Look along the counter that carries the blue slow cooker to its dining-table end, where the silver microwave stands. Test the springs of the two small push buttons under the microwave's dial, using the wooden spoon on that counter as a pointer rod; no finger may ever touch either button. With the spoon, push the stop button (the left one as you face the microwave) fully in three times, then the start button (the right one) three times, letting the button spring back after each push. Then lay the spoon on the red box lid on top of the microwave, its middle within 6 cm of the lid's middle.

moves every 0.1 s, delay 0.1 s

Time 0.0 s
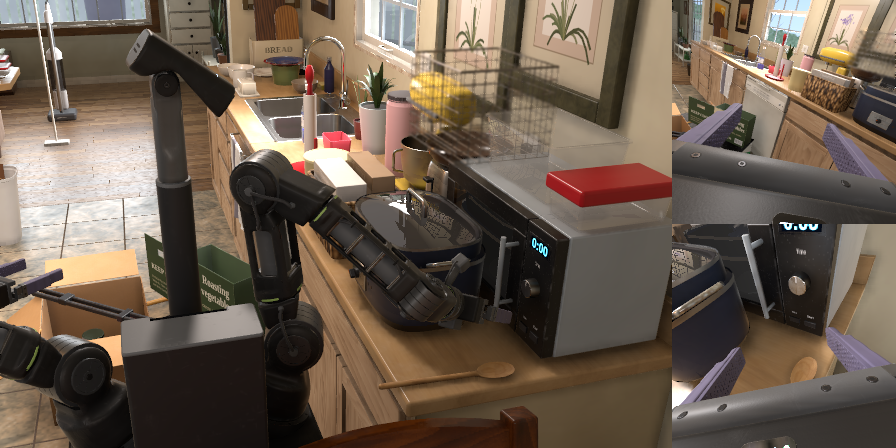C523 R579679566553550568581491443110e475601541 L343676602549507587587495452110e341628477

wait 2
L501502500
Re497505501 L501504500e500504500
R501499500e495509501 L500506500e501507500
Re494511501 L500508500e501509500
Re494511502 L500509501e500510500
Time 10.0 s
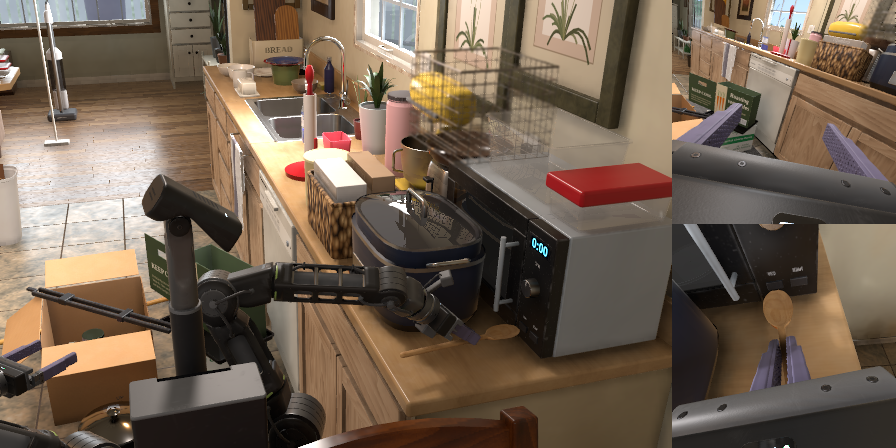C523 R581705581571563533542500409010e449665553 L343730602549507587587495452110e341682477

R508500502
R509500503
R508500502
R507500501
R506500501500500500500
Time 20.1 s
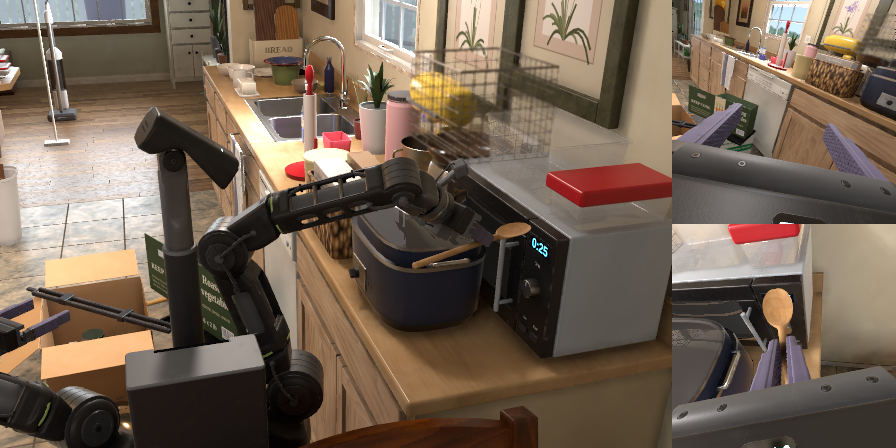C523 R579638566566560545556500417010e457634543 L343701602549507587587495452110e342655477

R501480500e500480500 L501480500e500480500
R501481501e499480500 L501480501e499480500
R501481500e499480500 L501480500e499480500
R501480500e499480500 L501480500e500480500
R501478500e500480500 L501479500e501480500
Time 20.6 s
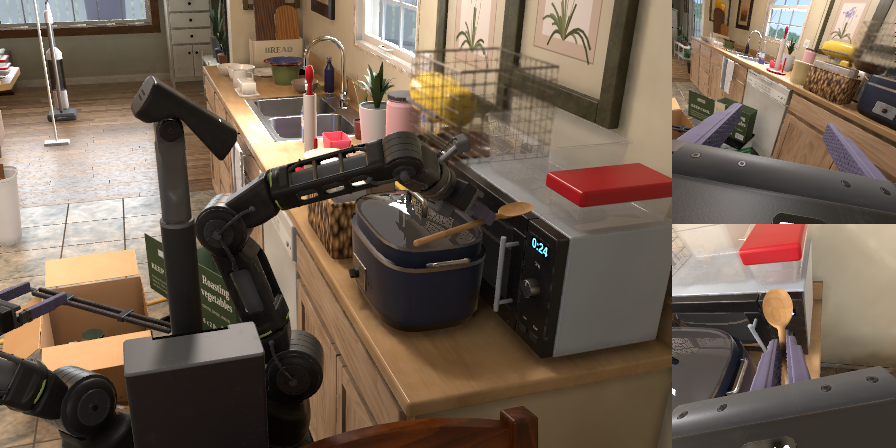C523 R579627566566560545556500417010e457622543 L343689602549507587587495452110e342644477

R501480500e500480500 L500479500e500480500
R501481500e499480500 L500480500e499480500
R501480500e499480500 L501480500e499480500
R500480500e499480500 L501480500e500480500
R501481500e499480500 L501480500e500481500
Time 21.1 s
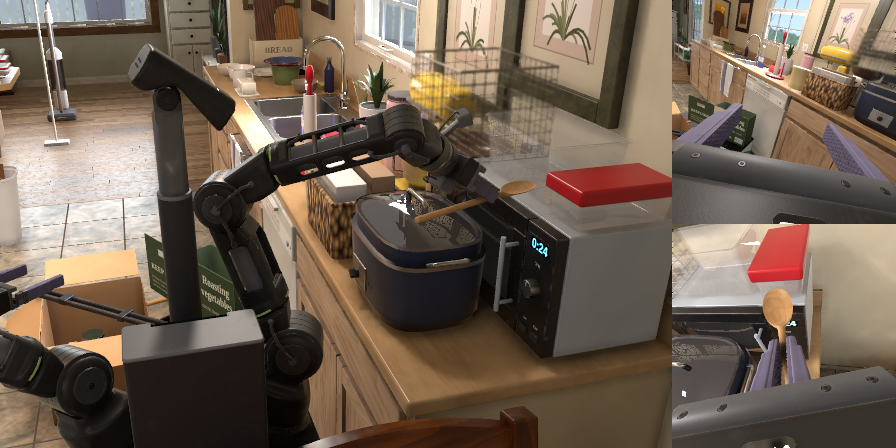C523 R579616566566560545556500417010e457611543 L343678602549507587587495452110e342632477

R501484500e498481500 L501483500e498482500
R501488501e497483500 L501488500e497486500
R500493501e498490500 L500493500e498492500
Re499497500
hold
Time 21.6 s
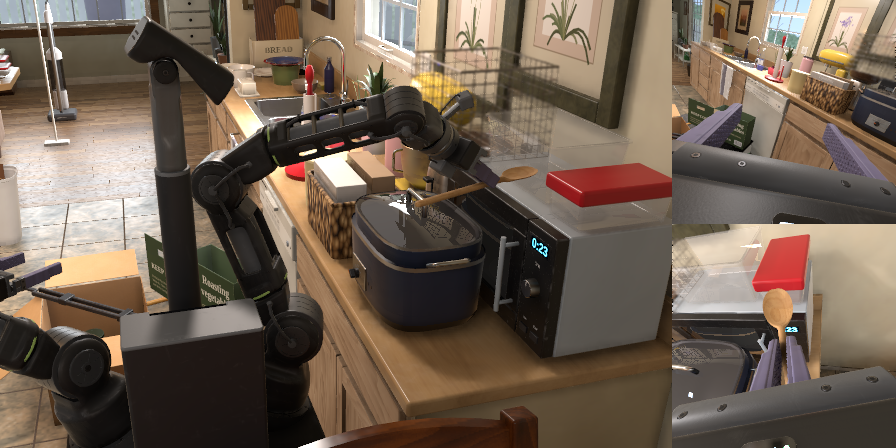C523 R578610566566560545556500417010e456602543 L343672602549507587587495452110e341624477

hold
hold
hold
hold
hold
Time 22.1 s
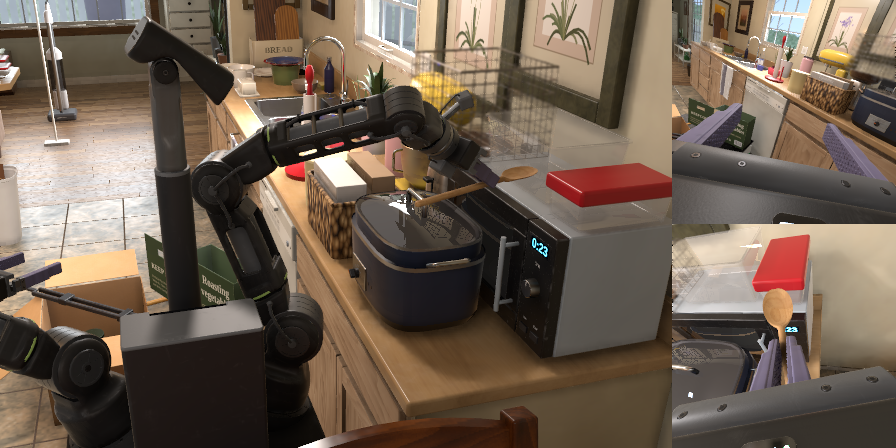C523 R579610566566560545556500417010e456602543 L343672602549507587587495452110e341624477

hold
hold
hold
hold
hold
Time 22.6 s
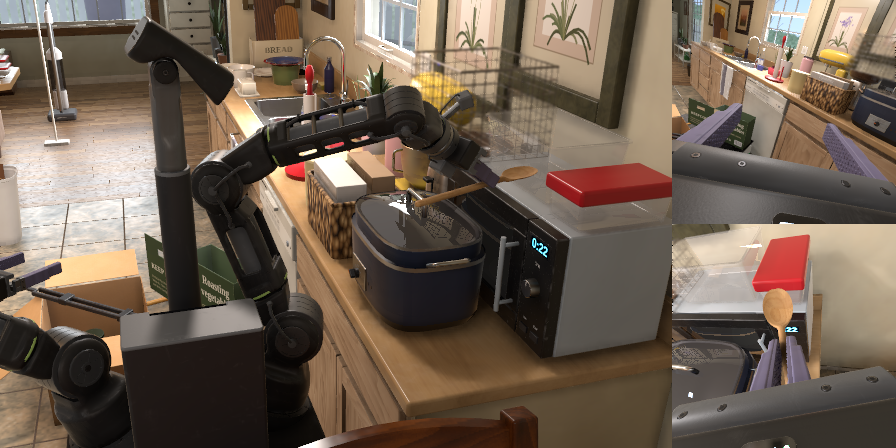C523 R579610566566560545556500417010e456602543 L343672602549507587587495452110e341624477

hold
hold
hold
hold
hold
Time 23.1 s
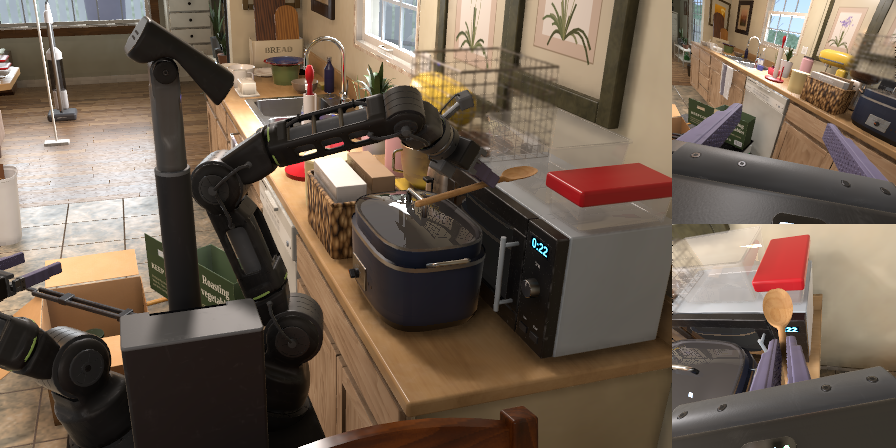C523 R579610566566560545556500417010e456602543 L343672602549507587587495452110e341624477

hold
hold
R502500500
R506500502
R512500505
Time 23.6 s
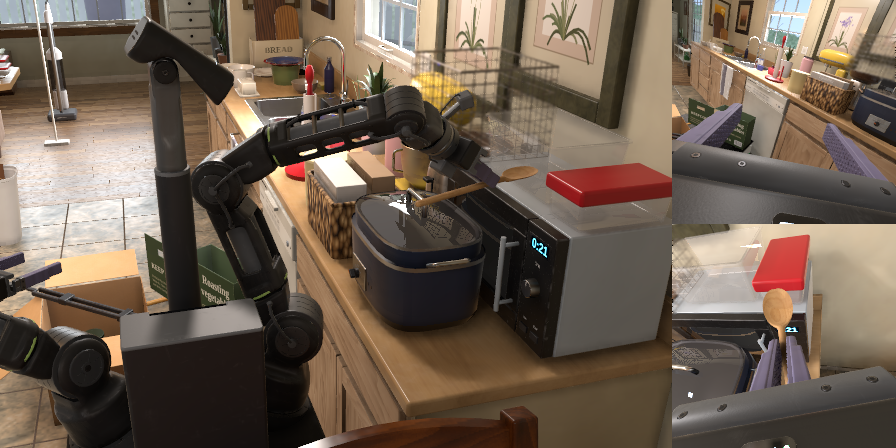C523 R579610566566560545556500417010e457602543 L343672602549507587587495452110e341624477

R523501511
R534501516
R542501519
R547501521500500500500
R549501523499500500500
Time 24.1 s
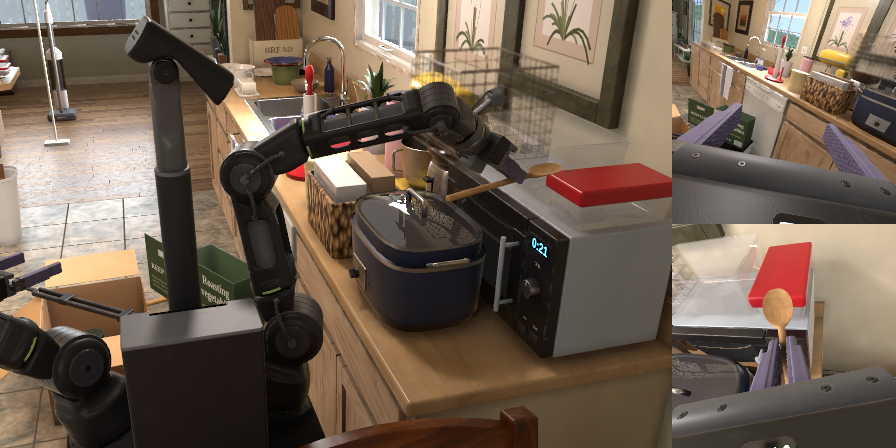C523 R595610574566561545557500418010e469598544 L343672602549507587587495452110e341624477

R549501523
R549501522500501500500
R549501522
R549500522
R547500522
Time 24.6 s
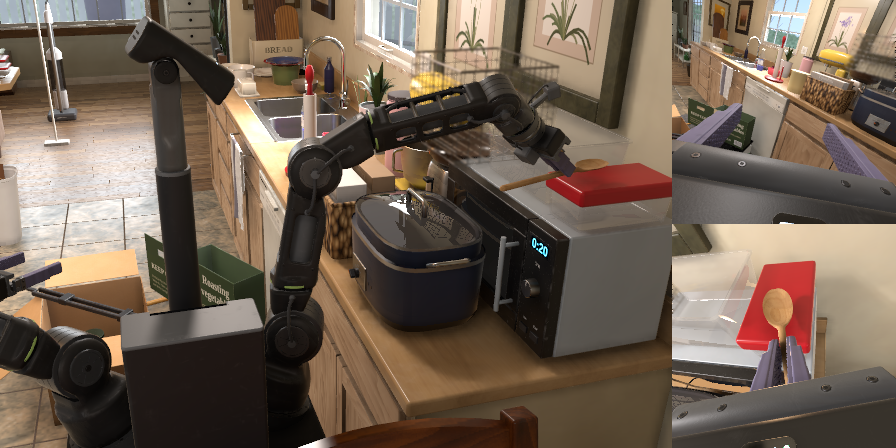C523 R622611587565562544556500417010e497597547 L343672602549507587587495452110e341624477

R540500519500500500500
R533501516
R527502513
R523504511
R520507510
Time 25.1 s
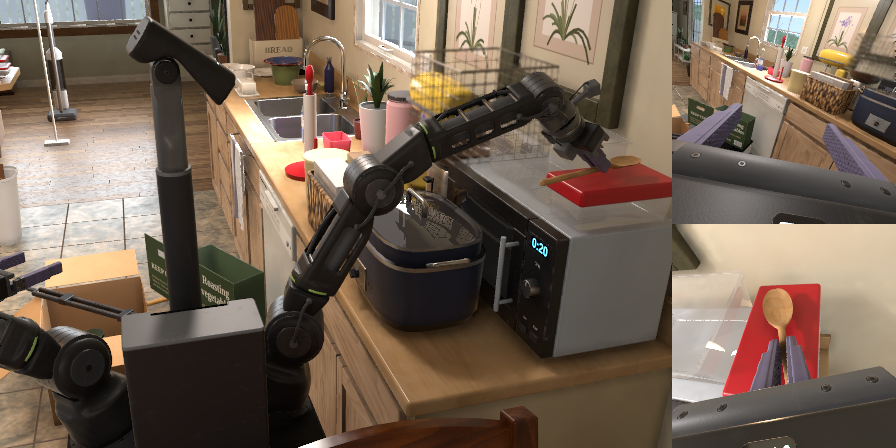C523 R641612596564563544556500417010e522605548 L343672602549507587587495452110e341624477

R518510510
R513510508
R508509505
R503504502
hold
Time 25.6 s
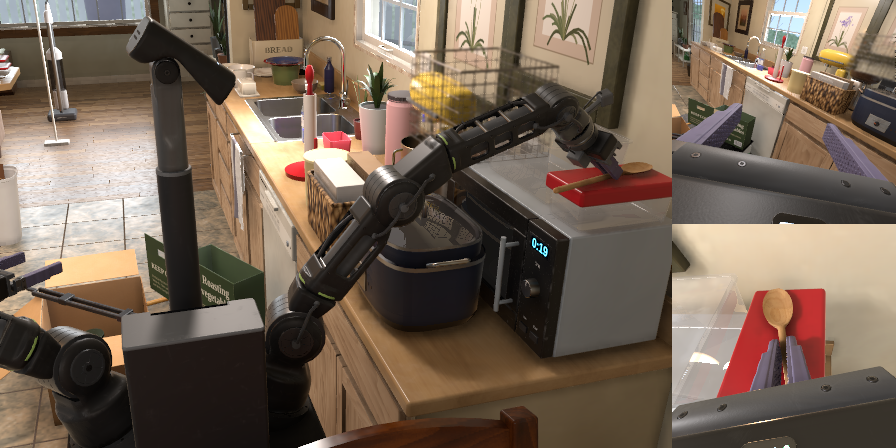C523 R649618600564563544556500417010e531611549 L343672602549507587587495452110e341624477

hold
hold
hold
R499499499
hold
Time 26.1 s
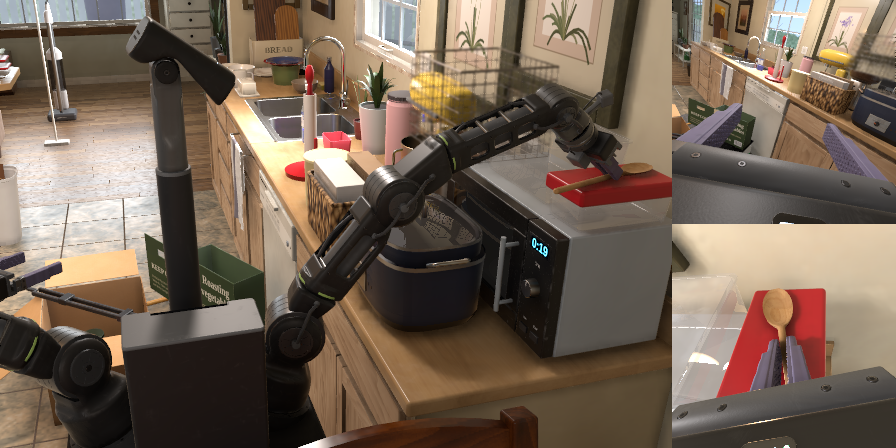C523 R649618600565562544556500417010e532611549 L343672602549507587587495452110e341624477

R499499499
hold
R499499500
hold
R499499500500500500518
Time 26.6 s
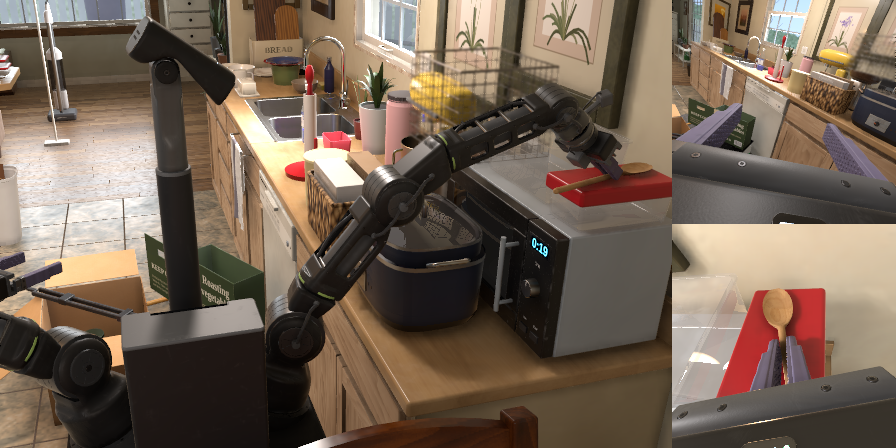C523 R649618600565562544556500417010e531611549 L343672602549507587587495452110e341624477

hold
hold
hold
hold
hold
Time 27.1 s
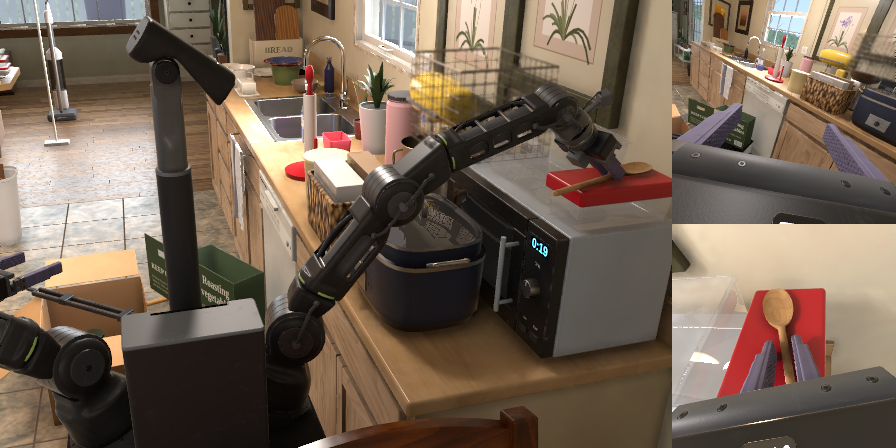C523 R649618600565562544556500417027e531611549 L343672602549507587587495452110e341624477

R499499499500500500508
R495496496
R489491492
R481483487
R474480483500500500534
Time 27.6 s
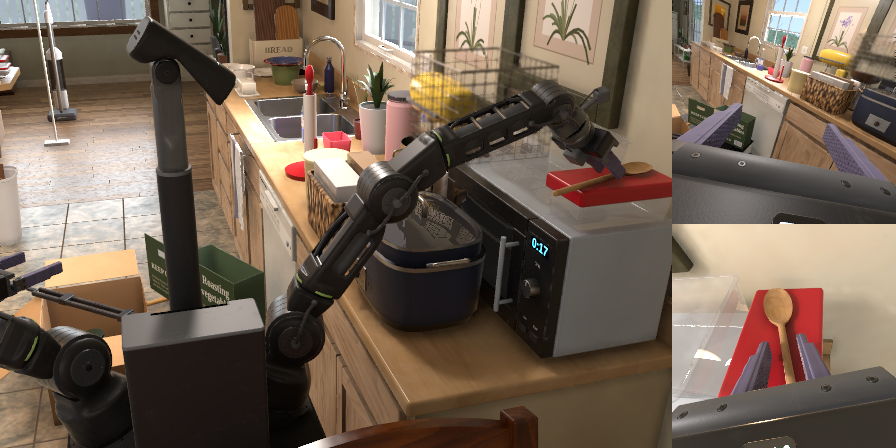C523 R646615598565562544556500417036e529609548 L343672602549507587587495452110e341624477

R469480480
R467481478
R464482475
R461484474
R459484473
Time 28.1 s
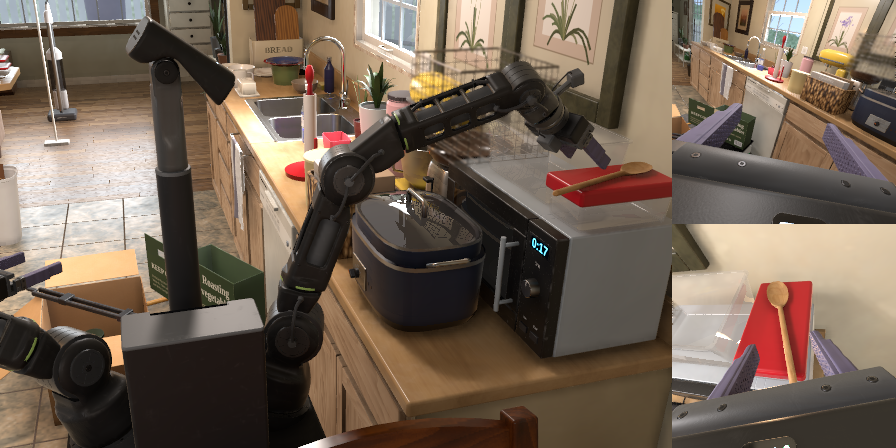C523 R628604586565562544556500417070e510600547 L343672602548507587587495452110e341624477

R460485473
R464486476
R470489480
R479493485
R488496491
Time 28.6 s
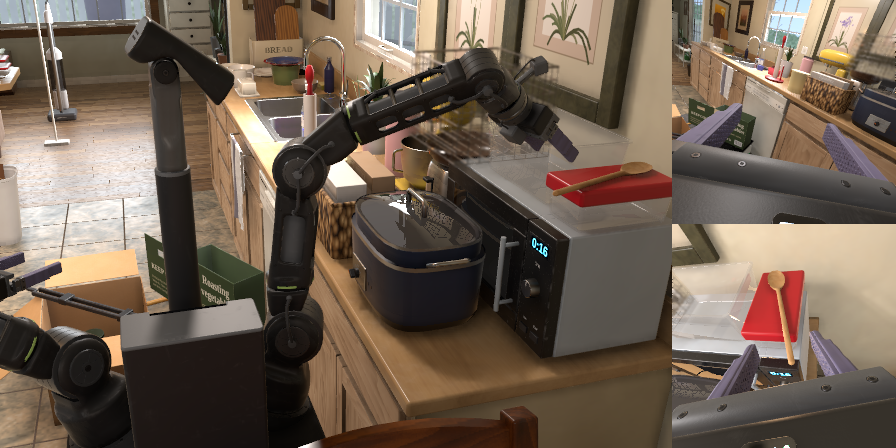C523 R608597573565562544556500417070e491596545 L343672602548507587587495452110e341624477

hold
R500500500
hold
hold
hold
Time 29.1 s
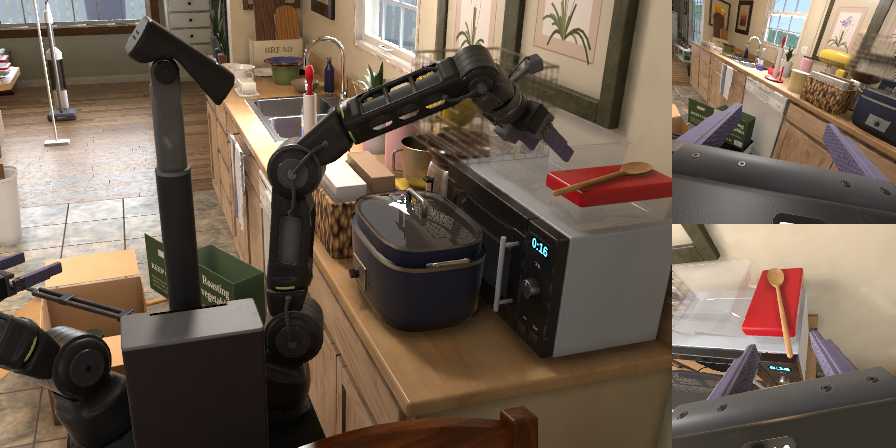C523 R606596571565562544556500417070e489596545 L343672602549507587587495452110e341624477

hold
hold
R501500501
hold
hold
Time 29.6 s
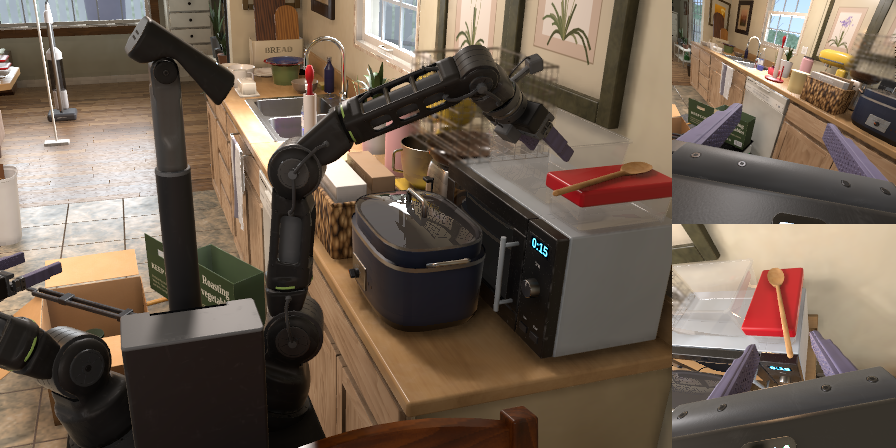C523 R606596571565562544556500417070e490596545 L343672602549507587587495452110e341624477

hold
hold
hold
hold
hold
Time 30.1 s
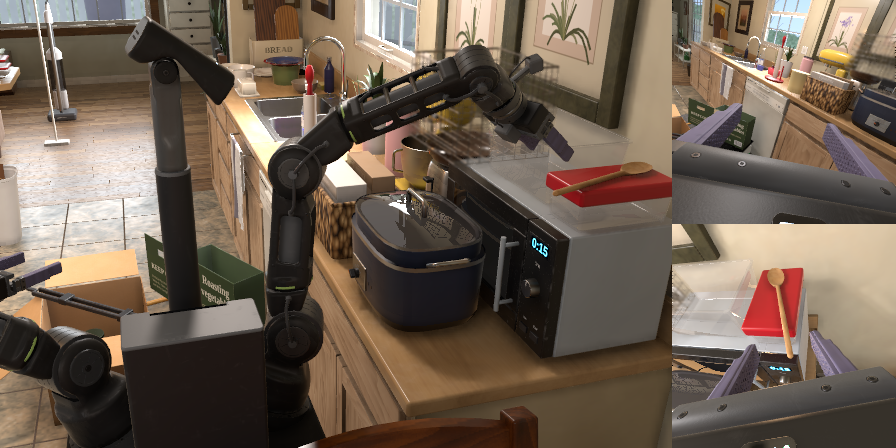C523 R606596571565562544556500417070e490596545 L343672602549507587587495452110e341624477

hold
hold
hold
hold
hold
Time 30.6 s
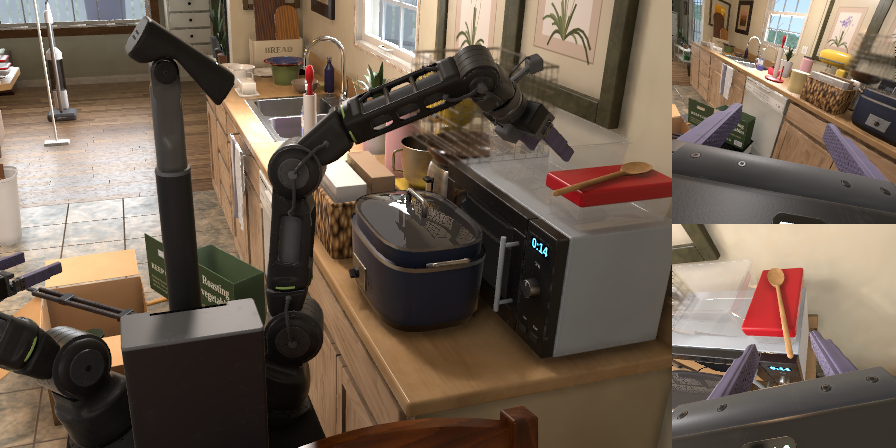C523 R606596571565562544556500417070e490596545 L343672602549507587587495452110e341624477

hold
hold
hold
hold
hold
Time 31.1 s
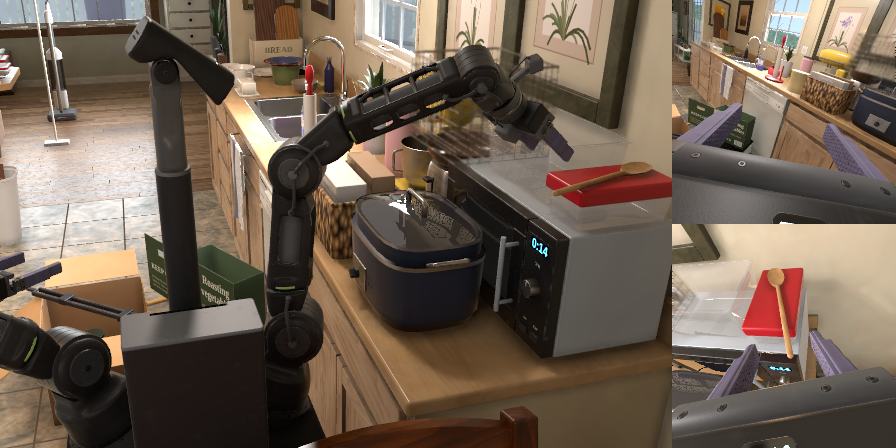C523 R606596571565562544556500417070e490596545 L343672602549507587587495452110e341624477

hold
hold
hold
hold
hold
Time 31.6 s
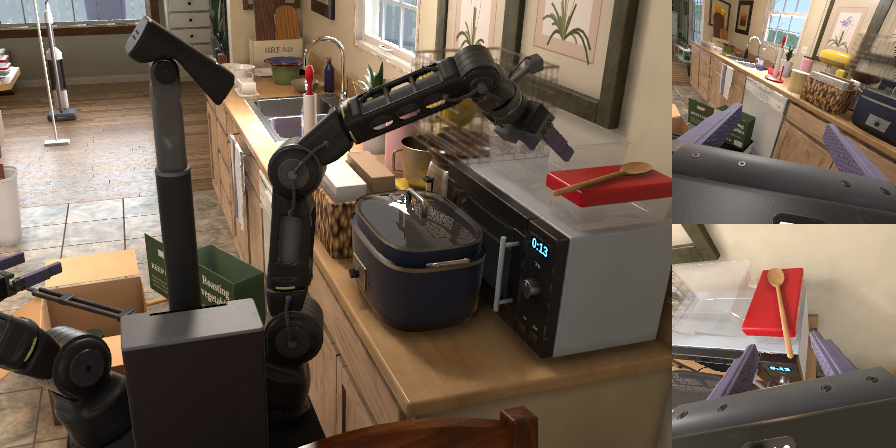C523 R606596571565562544556500417070e490596545 L343672602549507587587495452110e341624477

hold
hold
hold
hold
hold
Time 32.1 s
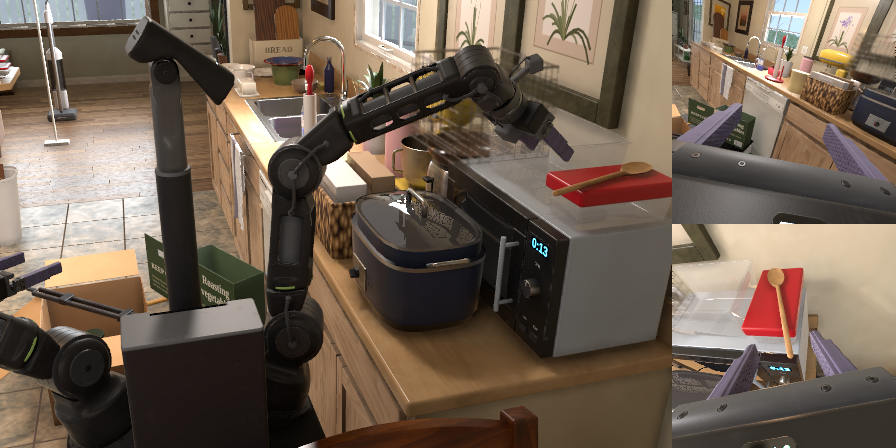C523 R606596571565562544556500417070e490596545 L343672602549507587587495452110e341624477

hold
hold
hold
hold
hold
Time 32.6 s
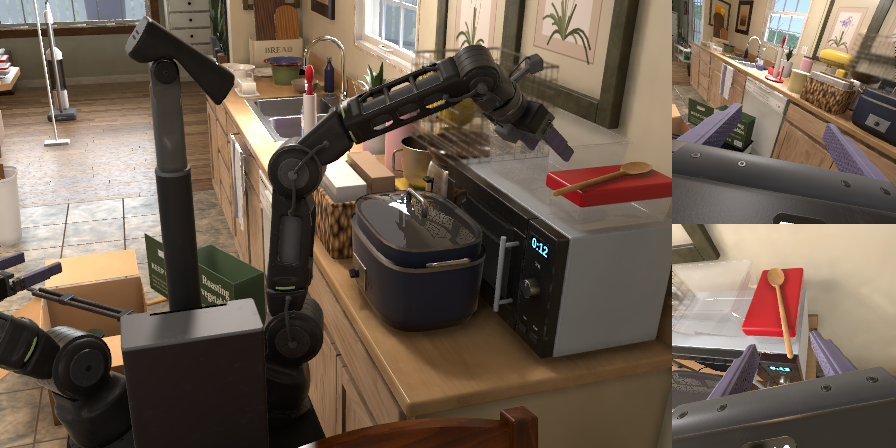C523 R606596571565562544556500417070e490596545 L343672602549507587587495452110e341624477

hold
hold
hold
hold
hold
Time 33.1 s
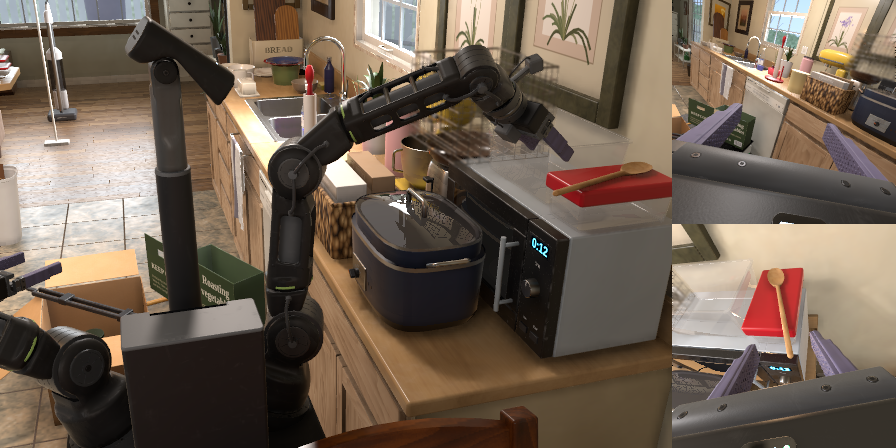C523 R606596571565562544556500417070e490596545 L343672602549507587587495452110e341624477

hold
hold
hold
hold
hold
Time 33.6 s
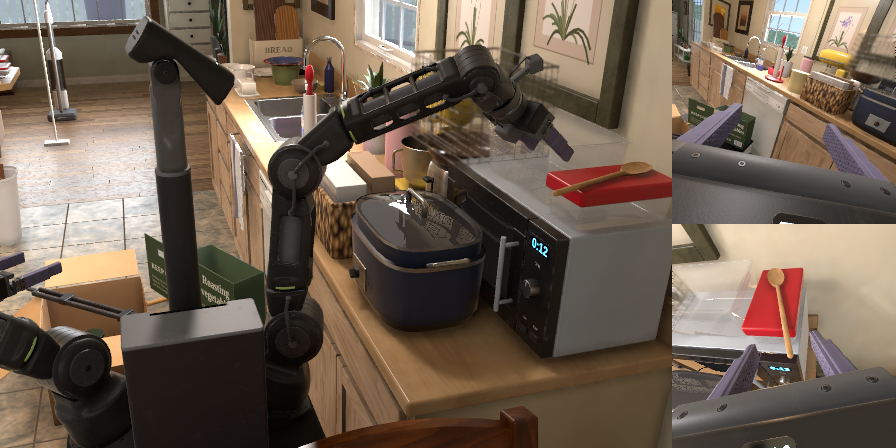C523 R606596571565562544556500417070e490596545 L343672602549507587587495452110e341624477

done
